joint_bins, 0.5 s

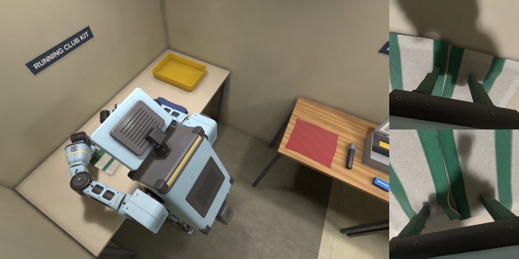R joints 116 8 -89 54 86 -88 -44, 640 -68 18, -1 0 -100, 100 0 -1, 110. L joints 119 13 -95 53 -89 85 -50, 658 126 23, 0 1 -100, 100 0 0, 62. Torso joints 344. Base. Camera -218 289 1204, 28 -48 -83, -86 -51 0

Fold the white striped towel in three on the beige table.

134 130 132 131 130 121 129 180 134 130 130 133 129 133 131 115 128 128 128 128
